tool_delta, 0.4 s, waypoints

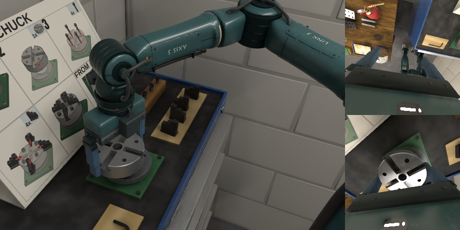R -81 491 482, -1 100 0, 64 0 77, 105. L -169 266 89, 0 100 0, 39 0 92, 110. Base. Camera 552, 4 63 78, 100 -6 0

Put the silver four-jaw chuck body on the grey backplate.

R500519502500500504490 L499499500500500500500 B500500500
